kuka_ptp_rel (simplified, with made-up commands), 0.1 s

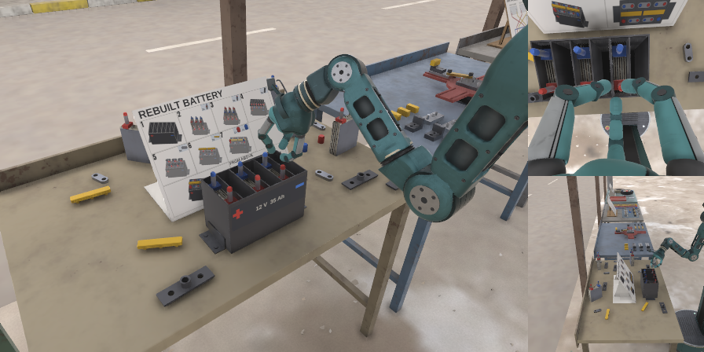R joints -3 7 122 30 -83 128, 502 71 223, 37 -2 -93, -51 -84 -19, 19, tips 0 -17 152, 15 9 153, -17 10 152. Torso joints 825. Base. Camera -69 544 664, 66 -49 -57, -60 -80 1

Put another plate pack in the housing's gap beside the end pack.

PTP_REL {A1 -2.72, A2 3.29, A3 -0.69, A4 -2.04, A5 -2.23, A6 3.30}
GRIP(18.6)
